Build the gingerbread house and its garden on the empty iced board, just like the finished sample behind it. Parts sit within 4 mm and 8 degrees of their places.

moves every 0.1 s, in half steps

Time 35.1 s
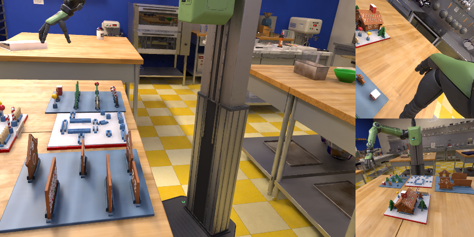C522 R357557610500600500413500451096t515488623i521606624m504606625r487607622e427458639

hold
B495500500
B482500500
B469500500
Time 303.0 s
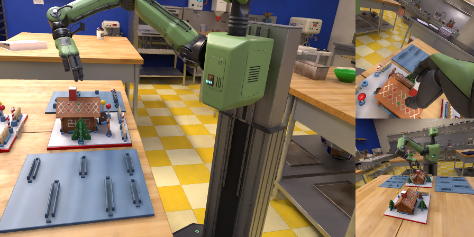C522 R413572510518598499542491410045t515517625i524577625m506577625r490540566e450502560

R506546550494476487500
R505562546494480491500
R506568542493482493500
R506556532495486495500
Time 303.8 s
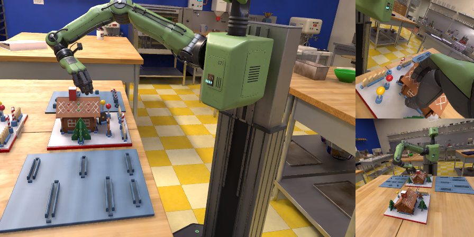C522 R415589523528596497558480421045t515517625i524577625m506577625r490540566e444515561

hold
hold
R500500500 B500500499
B500500491
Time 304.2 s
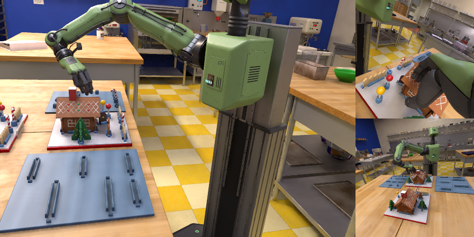C522 R415589523528596498558481421045t515517625i524577625m506577625r490540566e444515560

B500500476
R500500502 B500500459
B500500446
R501500504498502500500 B500500436
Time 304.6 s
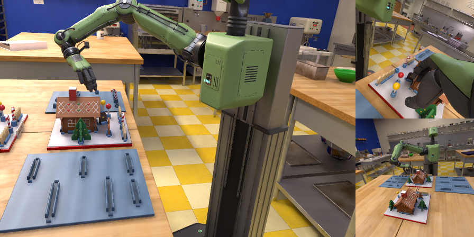C522 R417589538528596495550481415045t515517625i524577625m506577625r490540566e450515572

B500500431
R500498500 B500500431
B500500435
B500500444
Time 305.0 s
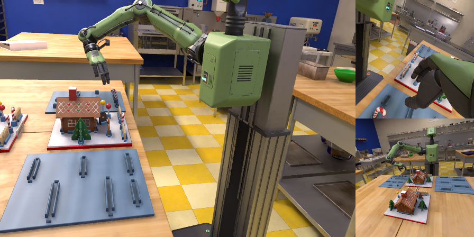C522 R426589567526596488530480407045t515517625i524577625m506577625r490540566e465515594

B500500457
B500500472
R499500496
hold
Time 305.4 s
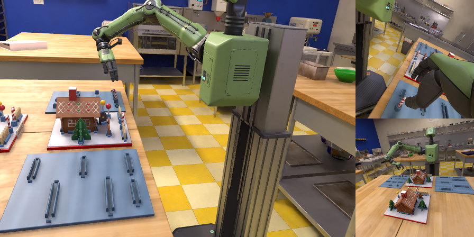C522 R432589579524596486521480404045t515517625i524577625m506577625r490540566e473515602

R499500496
hold
hold
hold
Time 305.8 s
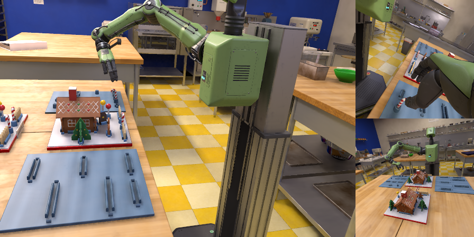C522 R432589578525596486522481404045t515517625i524577625m506577625r490540566e473515601

R500518500501500504500t500506500i500495500m500495500
R498538500501498506500e496512501
R498552500503500507500m500495500
R498556500503500507500t500505499i500496500m500495500
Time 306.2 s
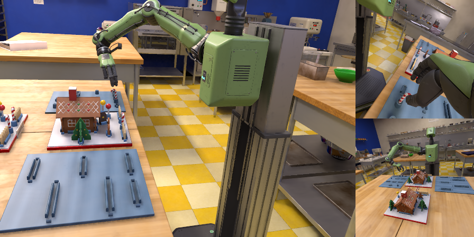C522 R432596578521597487523482404035t515522625i524573625m506572625r490540566e472517602

R500544500503502507500i500496500m500496500
R502532498503502505500t500501500i500501500m500499500
R500516498t500506499i500498500m500498499r500500499
Rt500501500m500499500r500500501
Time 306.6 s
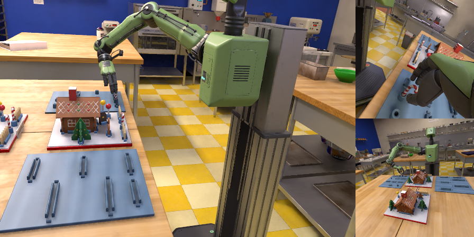C522 R431604578518598489523485404029t515525624i524571625m506569625r490540566e471519602

Rt500505499i500496499m500497499r500501500
Rt500498500i500499500m500500501r500500501
Rt500502500i500497500m500497500
Rt500502501m500496501
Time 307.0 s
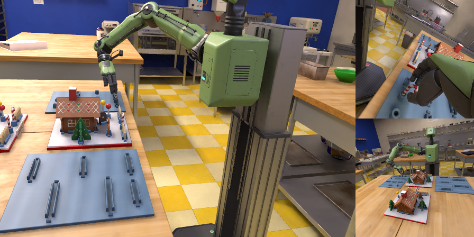C522 R431604578518598489523485404023t515528624i524567625m506566625r490540566e471519602

Ri500496500m500495500
Rt500503500i500496500m500495500
Rt500504500i500496500m500494500
Rt500505500i500496500m500495500
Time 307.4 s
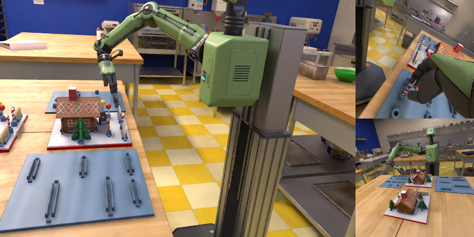C522 R431604578518598489523485404013t515532624i524562625m506559626r490540566e471519602

Ri500496500m500495500
Rt500504500i500496500m500494500
Rt500505500i500496500m500495500
Ri500496500m500495500
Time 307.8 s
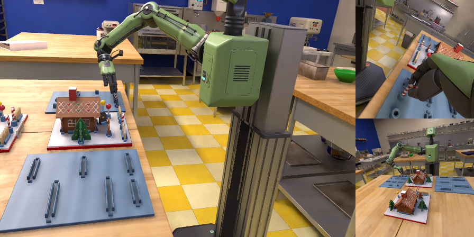C522 R431604578518598489523485404004t516536625i524557625m506554626r490540566e471519602

Rt499500500i500496500m500499499
Ri500495500
Rt500504499i499500500m500497499
Rt501509497i499499499m500495498r500500499
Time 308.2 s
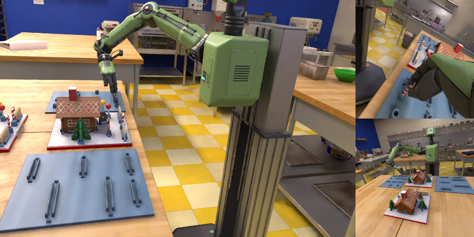C522 R431604578518598489523485404003t515536625i524555626m507553626r490540566e471519602

Rt501513496i499498498m499494498r500500497
Ri499496498m499494497
Rr500500497
R500490500r500500497
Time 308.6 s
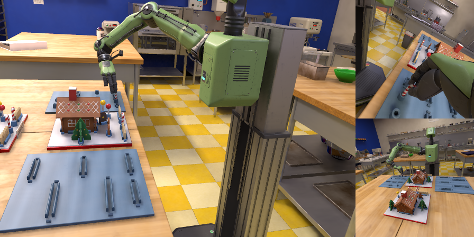C522 R431603578518598489523485404001t516538624i523555625m506552625r490540563e471519602

R498480500498498498500t500509498i500496499m500495498r500500497
R498474500t499507498i500497499m500496498r500500497
R498472500498500498500r500501497
R500472502498500498500
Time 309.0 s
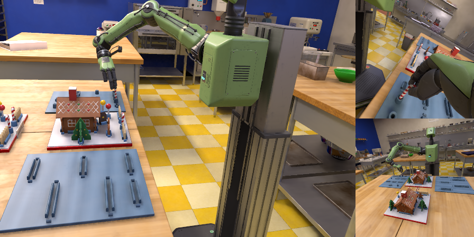C522 R431598578519597488523483404001t516538625i524555625m507553626r490541559e472518602

R500472502498498498500
R500482500r500501499
hold
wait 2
R500498500
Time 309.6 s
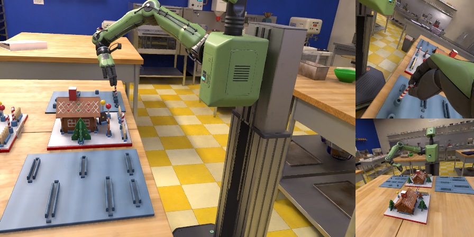C522 R431595578520597487524482404001t516538625i524555625m507553626r490542558e472517601

R500490500e500490500
R500480500e500478500
R502470500e500468500
R502462498e500462500
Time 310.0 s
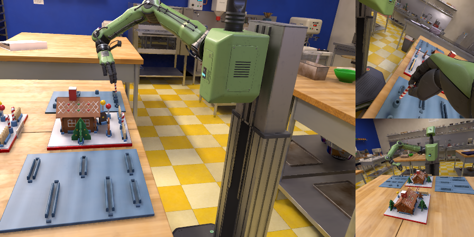C522 R431591579520597487524483404001t516538625i524555625m507553626r490542558e472512601

R502452498e502456500
R500444500e502452500
R500442500e502452500
R502448500e502454500
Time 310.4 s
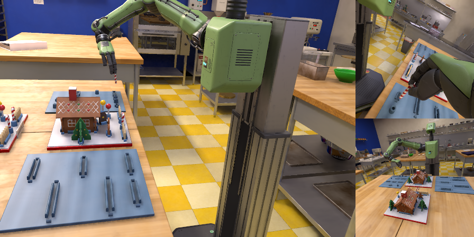C522 R431579578520597487524482405001t516538625i524555625m507553626r490542558e472502601

R502454500e500456500
R502458500e500456500
R502458498e500456500
R502452498e502454500
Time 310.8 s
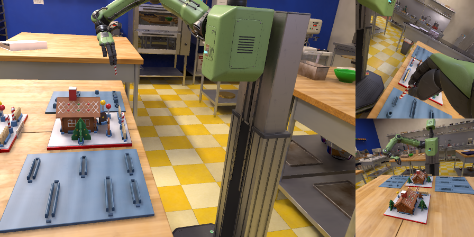C522 R431570578521597487524482405001t516538625i524555625m507553626r490542558e472492601

R502452500e502454500
R502454500e500456500
R502454500e500456500
R502454498e500456500
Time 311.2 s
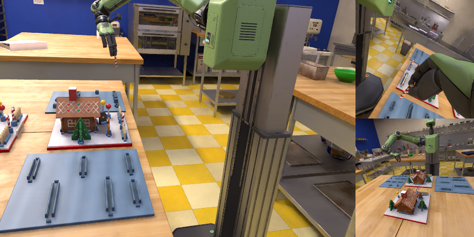C522 R431560579521597487524482405001t516538625i524555625m507553626r490542558e472482601

R502454498e500456500
R502454500e500456500
R502454500e500456500
R502454500e500456500
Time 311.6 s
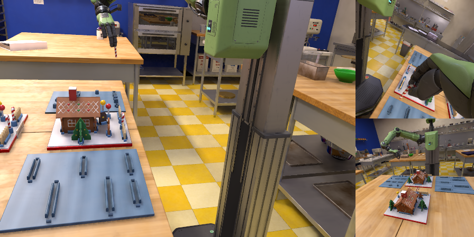C522 R431550578521597487524482405001t516538625i524555625m507553626r490542558e472472601

R502454500e500456500
R500460500e500458500
R502468498e498462500
R502478498e502476500
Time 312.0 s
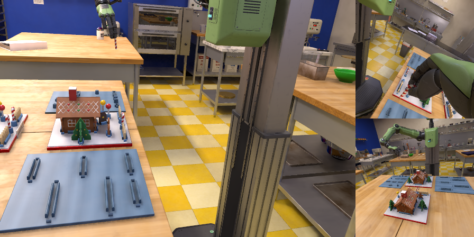C522 R431541578520597487524482404001t516538625i524555625m507553626r490542558e472463601

hold
hold
hold
R498496500
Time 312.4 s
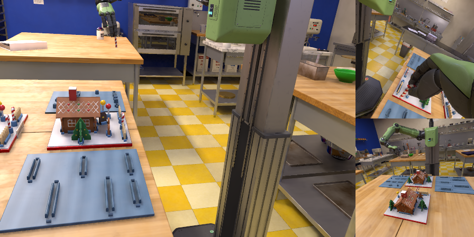C522 R431540579520597487524482404001t516538625i524555625m507553626r490542558e472462601

hold
R500498498
R505508495500506500500
R511520488498512500500
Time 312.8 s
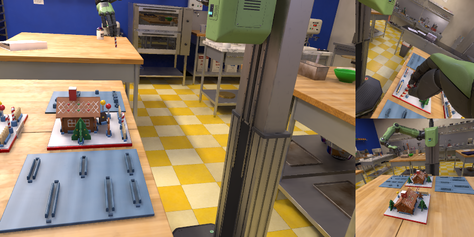C522 R431541578520597487522482404001t516538625i524555625m507553626r490542558e472462602

R516536479496520501500
R518552471495528503500
R519560465493534503500
R519562463493536505500t500509497i499497499m499495498r500501499
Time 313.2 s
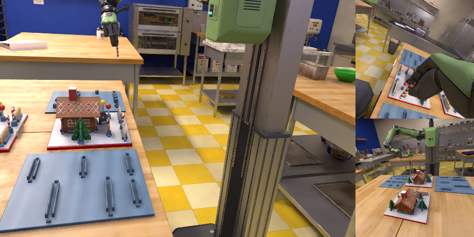C522 R434551572516597480504479402001t516538625i524555625m507553626r490542558e478466609

R519564465493536507500t500510497i499496499
R517562467493536507500t500511497m499494498
R517558467493538507500r500501499
R518554469493538507500
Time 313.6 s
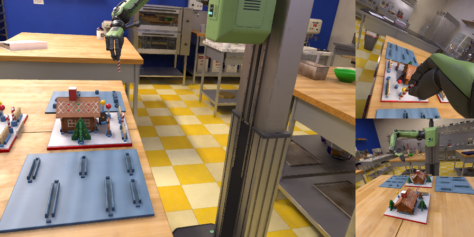C522 R438564564505596471478473406001t516539625i523555625m506553626r490543557e487476618

R520552471495536507500i499495498
R522550472496536507500
R522546472496538507500
R523542474496538507500
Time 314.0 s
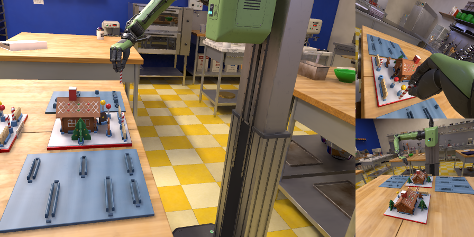C522 R442575558492594468455468417000t516539625i523555625m506553626r490544556e498490625

R525538474497536506500t500509497i500496499m500495497
R527532475499536506500t499507498i500497499
R525526476499538506500r500499500
R525520476499538504500t499507497m499495498r500499501
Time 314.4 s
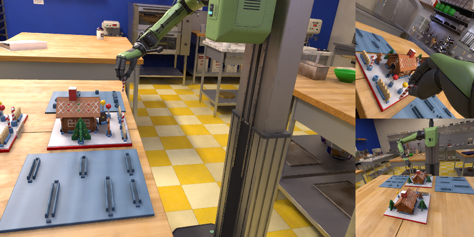C522 R447582553479593470435464433001t515538625i524555625m507553626r490543556e514506628

R523514478502536502500
R520508480502536502500
R514502480502538502500
R511498484502538502500
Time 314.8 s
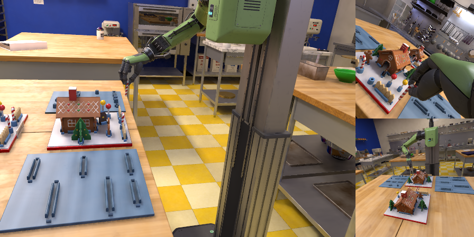C522 R451584549470593478420463453001t515538624i524555625m506553626r490543557e530525624

R507498485502538500500
R503498486502538498500
R501500484501536494500
R500502478500536488500
